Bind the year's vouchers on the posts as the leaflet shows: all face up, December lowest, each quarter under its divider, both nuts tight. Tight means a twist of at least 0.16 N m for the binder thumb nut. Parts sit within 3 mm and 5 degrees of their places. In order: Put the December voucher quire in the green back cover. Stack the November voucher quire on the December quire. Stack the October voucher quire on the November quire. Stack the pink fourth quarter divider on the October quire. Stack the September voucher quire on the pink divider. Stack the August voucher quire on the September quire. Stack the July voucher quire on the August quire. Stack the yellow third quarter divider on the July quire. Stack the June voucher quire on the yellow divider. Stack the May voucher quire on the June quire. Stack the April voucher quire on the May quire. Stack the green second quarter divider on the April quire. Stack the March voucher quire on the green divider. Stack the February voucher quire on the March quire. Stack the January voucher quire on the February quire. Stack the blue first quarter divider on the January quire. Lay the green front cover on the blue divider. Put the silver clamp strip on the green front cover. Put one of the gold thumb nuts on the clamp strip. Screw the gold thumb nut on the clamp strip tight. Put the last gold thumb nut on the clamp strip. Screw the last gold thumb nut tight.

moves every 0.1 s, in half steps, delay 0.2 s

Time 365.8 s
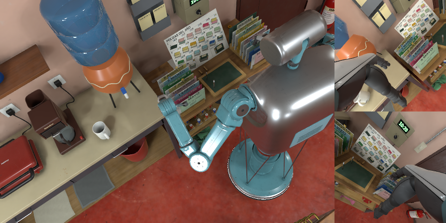C559 R573811514500600500456500590096t515488623i521606624m504606625e650794500 L442808430500600500545500410096t515512623i521394624m504394625e484797356

hold
B502503505
B508512517
B515523534
B522534549
B526542559
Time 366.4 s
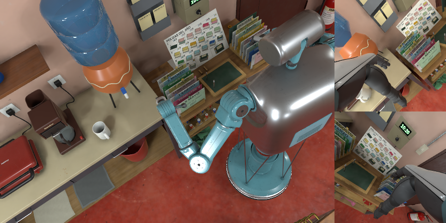C559 R566811514499600500452500588096t515488623i521606624m504606625e646794502 L439807425500600500548500412096t515512623i521394624m504394625e483797354

B528546565
B528546566
B526542562
B522536553
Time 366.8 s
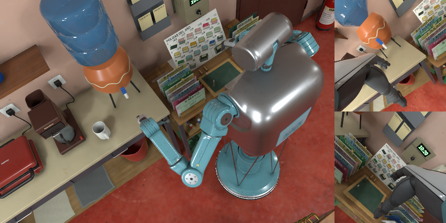C559 R525811510500600500437500578096t515488623i521606624m504606625e609794513 L416808400500600500563500422096t515512623i521394624m504394625e474797339

B517527540
B511516524
hold
hold
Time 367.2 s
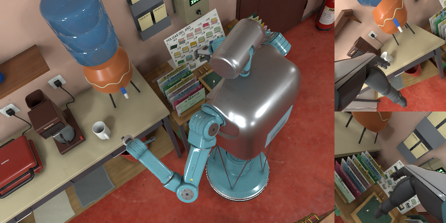C559 R493811502500600500426500568096t515488623i521606624m504606625e572794517 L402808377500600500574500433096t515512623i521394624m504394625e468797324

hold
hold
hold
hold
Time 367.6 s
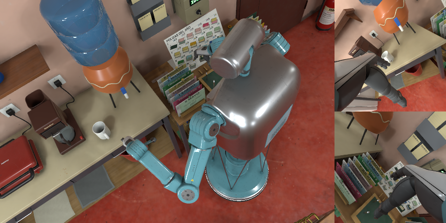C559 R493811502500600500426500567096t515488623i521606624m504606625e569794518 L403808376500600500574500433096t515512623i521394624m504394625e468797323

hold
hold
hold
R492496497502502502500t500501500i500499500m500499500 L517516510498508498500
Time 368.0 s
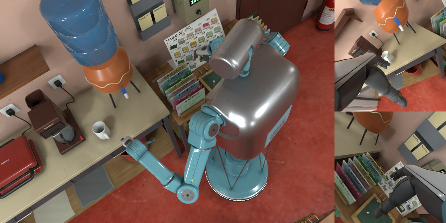C559 R493811502500600500426500567096t515488623i521606624m504606625e569794518 L402808376500600500574500433096t515512623i521394624m504394625e468797323

R486492495t500506501i500494501m500493500 L540532522496518498500
R477488494504504504500t500511501i500489501m500488500 L559546531494528497500
R473486492507506505500t500515501i500486501m500488500 L568556538494532497500
R469484491507506505500t500513500i500488500m500488500 L574562541494534497500
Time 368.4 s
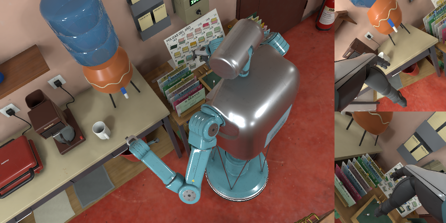C559 R491810501499600501427498568094t515492624i521601625m504602625e567794517 L408813379501600498568498427096t515512623i521394624m504394625e470798322

R469484491505506506500t500512500i500489500m500488500 L576562541493536495500
R471486491505506506500t500513500i500489500m500488500 L574564537491536495500
R471486491507506505500t500513500i500489500m500488500 L571568534493534495500
R469486491506506503500t500511500i500488500m500488500 L569572526496530496500
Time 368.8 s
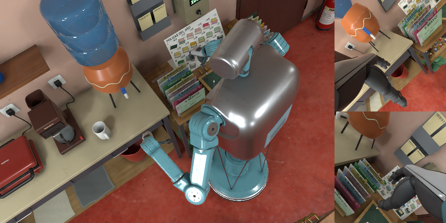C559 R484807500495600505430493571061t515509624i521585626m504586625e559795515 L423826387503600492547491412096t515512623i521394624m504394625e478799322

R469484491507506505500t500509500i500488500m500488500 L564578518496528496500
R471484491507506505500t500509500i500487500m500488500 L559586509496526496500
R471484491507506505500t500510500i500487500m500488500e463474507 L552590501496524498500e538502500
R469486491505506506500t500510500i500493500m500492500e462450526 L548592494498522498500e538502500
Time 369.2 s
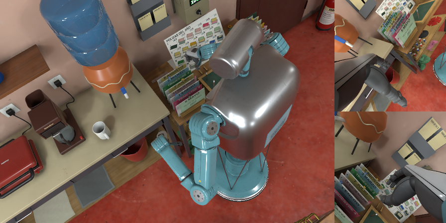C559 R477804498492599511434487574032t515522625i521569626m504570626e550794513 L438842392503599486526486404096t515512623i521394624m504394625e484800321

R469484491505506506500i500495500m500494500e461440530 L543592490500520498500
R471486491505506506500m500496500e460442522 L539594482500516498500
R471484491507506505500t500502499i500496499m500498499e461446516 L534596477500514500500
R469484493507506505500t501507498i500494498m500497499e463448509 L532596473500512500500
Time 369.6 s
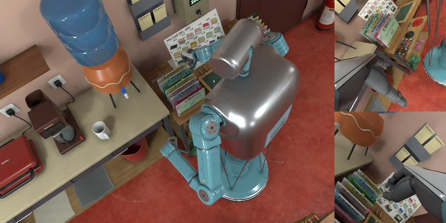C559 R471801496489598515438481576012t515533625i521559626m504560626e542786517 L448862391502599484510484402096t515512623i521394624m504394625e492800321

R469484493504506504500t500502500i500500499m500499500e462450505 L529596471500512500500
R471486491504506504500m500500501e462454500 L525596468500510500500
R471486491505506506500i500503501m500501500e465460495 L523594466502510500500
R469484491505504506500e467462493 L523594466502508500500
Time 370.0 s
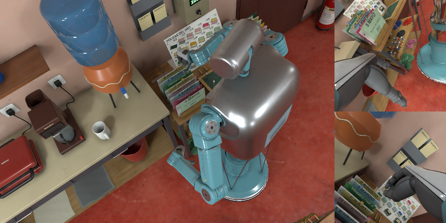C559 R464797495486597520442476578005t516537624i521556624m504557625e534775519 L454882385501599484501484401096t515512623i521394624m504394625e495800321

R471484491507504505500e467464491 L523594466500508502500
R477488492504504504500e473472490 L521594466500508502500
R484492495502504504500e481482490 L521596464502508500500
R490496497e491490495 L521596464502508500500
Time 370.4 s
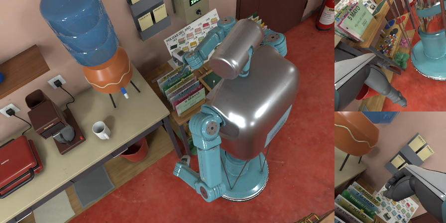C559 R458794493484595525446470579007t515536624i521558625m504558625e526766517 L459903377499599485495485401096t515512623i521394624m504394625e493803324

R496498498 L521592464500510500500
L517576470500508500500
L514554479500506500500
L509528489
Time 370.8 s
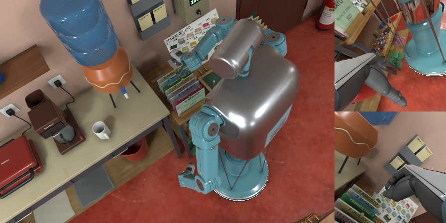C559 R456793492483595526448469579007t515536624i521558625m504558625e524764516 L463923370499599486489486402096t515512623i521394624m504394625e489809334

L504510496
hold
hold
hold
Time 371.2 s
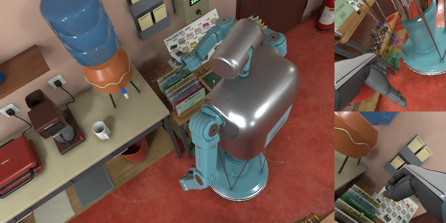C559 R456793492483595526448469579007t515536624i521558625m504558625e524764516 L465928368499599487487487402096t515512623i521394624m504394625e487813342

R500506500e498506500 L500506498e504506500
R500518500e496514502 L500516498e506518501
R500530500e494522505 L502528500e506530501
R500538500e493528507 L500538500e504538504
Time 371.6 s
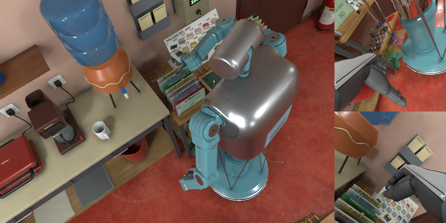C559 R456794492483595526448469579007t515536624i521558625m504558625e524764516 L465929368499599486487486402096t515512623i521394624m504394625e487814342

R500548500e493532507 L502548500e501546512
R500556500e493532507 L500556500e494550523
R498550500e491530507 L500550500e495546516
R500544502500500498500e491528507 L500544500e499542506
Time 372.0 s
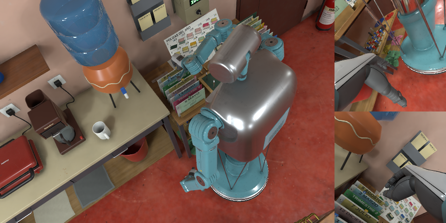C559 R456804493483595526448469579007t515536624i521558625m504558625e523770518 L465938368499599486487486402096t515512623i521394624m504394625e488822343

R500542500e491526507 L502542498e502540502
R500544500e489528507 L500542500498500500500e500542504
R498540500e489526507 L500540500e502540502
R500540500e489526507 L500542500e500540504
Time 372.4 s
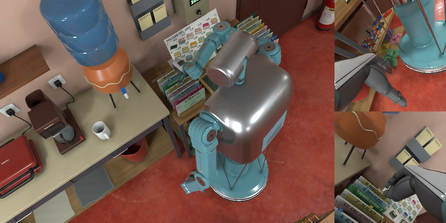C559 R456814493483595526447469579007t515536624i521558625m504558625e521776519 L465948368499599486487486402096t515512623i521394624m504394625e487831346

R500542500e489526507 L500542500e499542506
R500540500e489526507 L500540500e498540504
R500540500e489524507 L498540500e498540504
R500540500e487524507 L500540500e498540504
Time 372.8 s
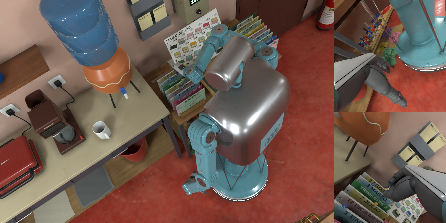C559 R456823493483595526447469579007t515536624i521558625m504558625e518782521 L465957368499599485487485402096t515512623i521394624m504394625e487840347

R500542500e487524507 L500540500e498540504
R500538500e487522507 L500538500e500538502
R500536500e487522507 L500538500e500540504
R500538500e484522505 L500538500e501540506
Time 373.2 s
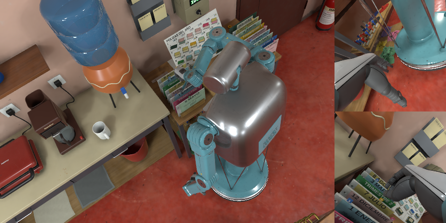C559 R456831493483595526447469579007t515536624i521558625m504558625e516787522 L465965367499599485487485402096t515512623i521394624m504394625e487848348

R500538500e484520505 L498540502e499540508
R500534500e484520505 L498536502e502538502
R502526498500500500500e484520505 L498528500e509532491
Re490510503 L498516500e509520493
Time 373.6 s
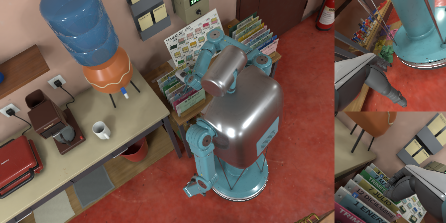C559 R456839493483595526447469579007t515536624i521558625m504558625e513792523 L465974368499599486487486402096t515512623i521394624m504394625e487857349

hold
L500500500502500502500
R500504500500500500500
L500502500500500500500
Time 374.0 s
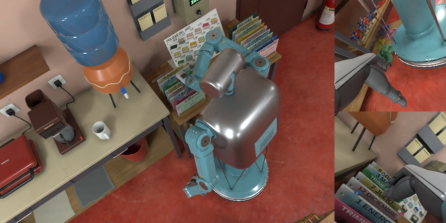C559 R456841492483595526448469579007t515536624i521558625m504558625e511794524 L464976368498599486487486402096t515512623i521394624m504394625e488861348

hold
R500508500e500496500 L500500500
R498522502e498490498
R498532502e496494496
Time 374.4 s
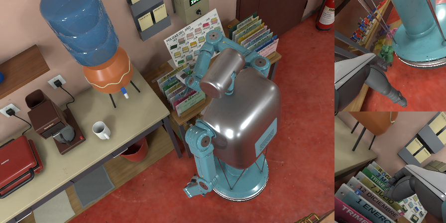C559 R456842492483595526448469579007t515536624i521558625m504558625e511794524 L464976368498599486487486402096t515512623i521394624m504394625e488861348

R500532502e496504496
R500528502
R500526500
R500526500
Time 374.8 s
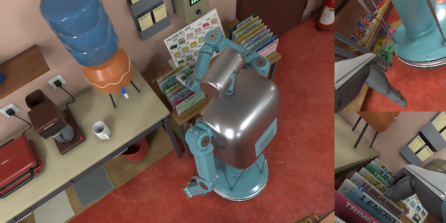C559 R456848493483595526448469579007t515536624i521558625m504558625e510794524 L464976368498599486487486402096t515512623i521394624m504394625e488861348

R500522500
R500518500
R500516500
R500516498
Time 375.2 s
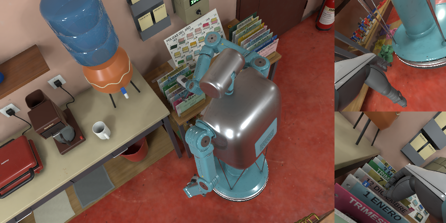C559 R456853493483595526448469579007t515536624i521558625m504558625e510797523 L464976368498599486487486402096t515512623i521394624m504394625e489861348

R502512498
R502508498
hold
hold
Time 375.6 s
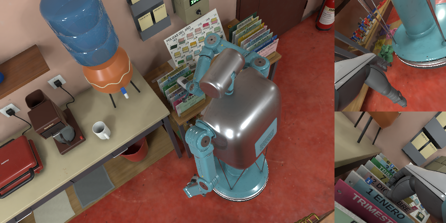C559 R456856493483595526447469579007t515536624i521558625m504558625e509799523 L464976368498599486487486402096t515512623i521394624m504394625e489861348

R500502500
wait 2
Rt500505499
Rt503518493
hold
Rt502512495i500499500m500499500
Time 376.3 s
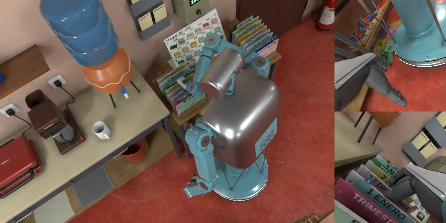C559 R456856493483595526448469579006t515537624i521558625m504558625e509799523 L464976368498599486487486402096t515512623i521394624m504394625e489861348

Rt501507497i500496499m500497499
Rt501506498
Rt500505498
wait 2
Rt503517491i500498499m500498499
Rt504518491
Rt503516492
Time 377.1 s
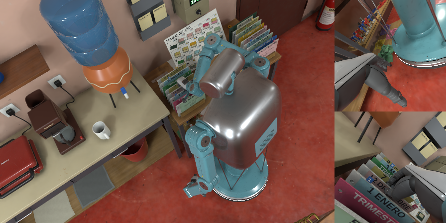C559 R456856493483595526447469579001t516544622i522560626m504560626e509799523 L464976368498599486487486402096t515512623i521394624m504394625e489861348

Rt502513493i499496499
Rt502512494i499495499
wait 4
R502486496
R505472491e496478496
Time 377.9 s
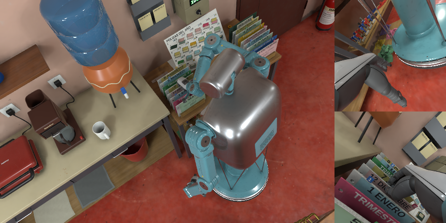C559 R457856492483595526447469579000t517547620i521562626m504561626e509799523 L464976368498599486487486402096t515512623i521394624m504394625e489861348

R505452491e494448497
R502436498498500500500e498422496
R495428513491500495500e517416510
R488424525483500488500e536424523
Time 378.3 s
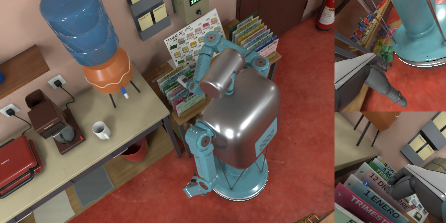C559 R457849491483595526447469579000t517548620i521562627m504562627e509794522 L464976368498599486487486402096t515512623i521394624m504394625e488861348

R481426536476502482500t501510495i500493498m500497499e547430528
R478430542472500480500e549446526
R476434546468500479500e544466524
R478438548468500479500e538478521
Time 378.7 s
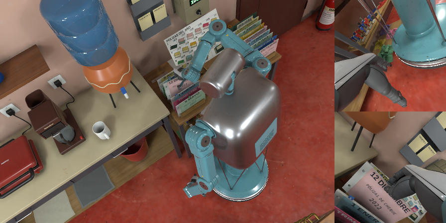C559 R455834496492599513446485583000t518549620i521563627m504562626e515778526 L464976368498599486487486402096t515512623i521394624m504394625e488861348

R488448547468500479500e530490517
R502458548468500481500e530494517
R523478550468500481500
R541496554470500481500
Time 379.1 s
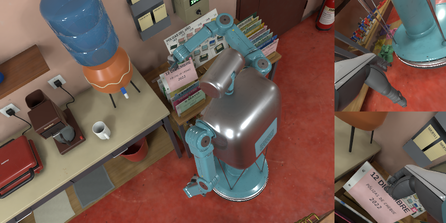C559 R452822505508599489446514583000t518549620i522563627m504562627e523772530 L464976368498599486487486402096t515512623i521394624m504394625e488861348

R561516555470500479500
R573528555470500479500
R581536555470500481500
R583538555470500481500
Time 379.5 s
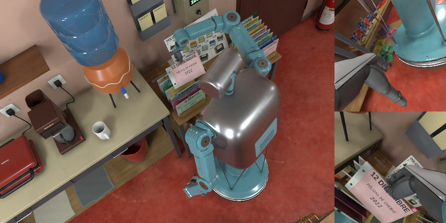C559 R463822516522592466450540577000t518549620i522563627m504562627e532775536 L464976368498599486487486402096t515512623i521394624m504394625e488861348

R583538553470500479500
R583538553470500479500e554524515
R581538553470500479500
R581540553470498481500
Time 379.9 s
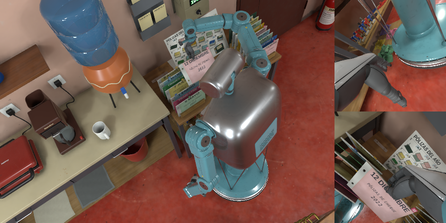C559 R481829526534578447457563565000t518549620i522563627m504562627e546784542 L464976368498599486487486402096t515512623i521394624m504394625e488861348

R579550549468496483500
R574558545465496487500
R568564540465494491500
R560570537465494493500
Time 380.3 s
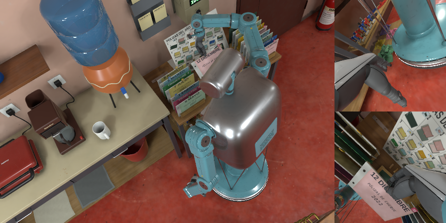C559 R499838536544558432465581547000t518549620i522563627m504562627e557790544 L464976368498599486487486402096t515512623i521394624m504394625e488861348

R547572528471494495500
R534568519478496498500
R519552508488496499500
R506534503
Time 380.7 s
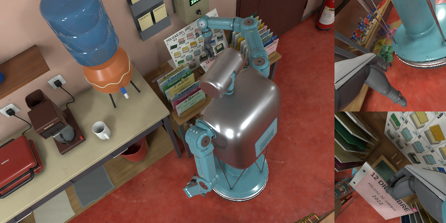C559 R510852543549539422467591525000t518549620i522563627m504562627e560799544 L464976368498599486487486402096t515512623i521394624m504394625e488861348

R500518500
hold
hold
hold
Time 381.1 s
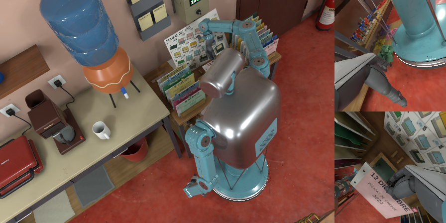C559 R512859544550536421467592522000t518549620i522563627m504562627e558803544 L464976368498599486487486402096t515512623i521394624m504394625e488861348

R498504500499500494500
R496510500497500488500
R494518501495500484500
R494522501492500483500
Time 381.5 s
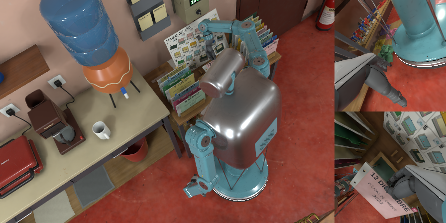C559 R512859544551535421470593522000t518549620i522563627m504562627e558804544 L464976368498599486487486402096t515512623i521394624m504394625e488861348

R496522500495500484500
R498520500497500490500
R500518500
R500518500e490502499
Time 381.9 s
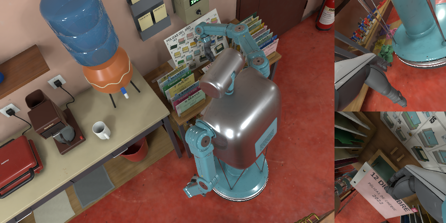C559 R511863544554526420480596518000t518549620i522563627m504562627e549807542 L464976368498599486487486402096t515512623i521394624m504394625e488861348

R500518500
R500518500
R500516500
R500510500
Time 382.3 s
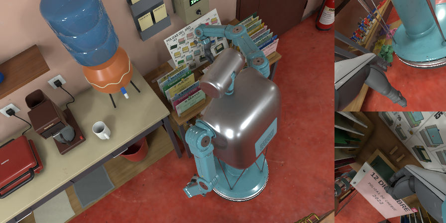C559 R511867544554525420481597517000t518548620i522563627m504562627e547808541 L464976368498599486487486402096t515512623i521394624m504394625e488861348

hold
R500502500
hold
hold
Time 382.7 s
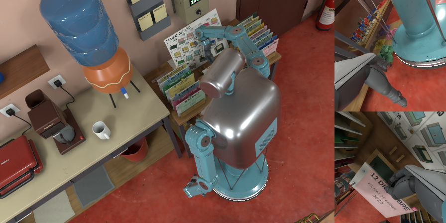C559 R511869544554525420481597517000t518549620i522563627m504562627e546809541 L464976368498599486487486402096t515512623i521394624m504394625e488861348

R500516500
R500534500500500498500
R500544498
R500544498500498498500
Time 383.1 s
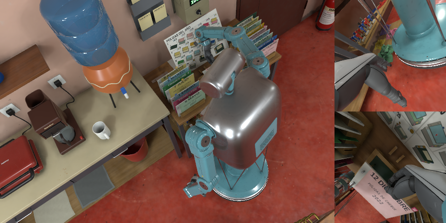C559 R511872544554525420481597517000t518548620i522563627m504562627e545810541 L464976368498599486487486402096t515512623i521394624m504394625e488861348

R500542500500498498500
R500538498
R500524498
R500508500
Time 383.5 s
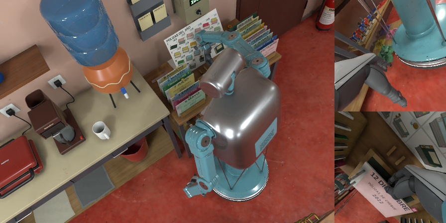C559 R511881544555524420482597517000t518548620i522563627m504562627e540816537 L464976368498599486487486402096t515512623i521394624m504394625e488861348

hold
Rm500499499
Rt498490503i500501500m500501500
Rt500491501i500501500
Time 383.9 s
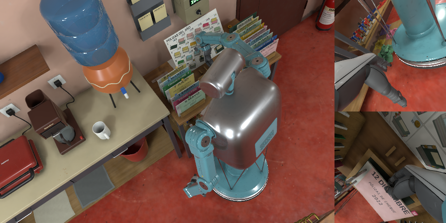C559 R511882544555525420482597517000t518548620i522563627m504560626e538817536 L464976368498599486487486402096t515512623i521394624m504394625e488861348

Rt500491501
Rt500491500i500499500m500501500
Rt498489501i500499500
Rt498493501
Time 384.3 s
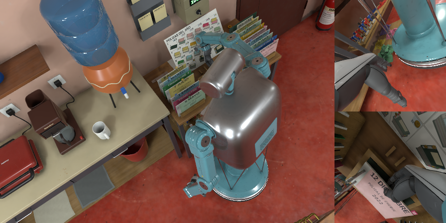C559 R511882544555525420482597518008t518539621i522564627m504559626e538817536 L464976368498599486487486402096t515512623i521394624m504394625e488861348

hold
hold
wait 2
R498502504502500500500
R495504509504500502500
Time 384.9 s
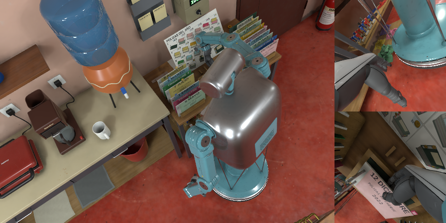C559 R511883544555525420482597517016t516530622i522563627m504559626e538817536 L464976368498599486487486402096t515512623i521394624m504394625e488861348

R491502513509500505500
R488496517511500507500
R488472519517500510500
R490442517521500514500
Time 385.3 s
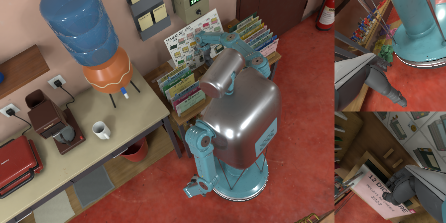C559 R510883546555530422480595522016t516530622i522563627m504560626e538817536 L464976368498599486487486402096t515512623i521394624m504394625e488861348

R503416514524502518500t500500501e590428538
R515402511526502518500t499499501
R525398510525504514500t499499501
R529398511523504514500t499499501
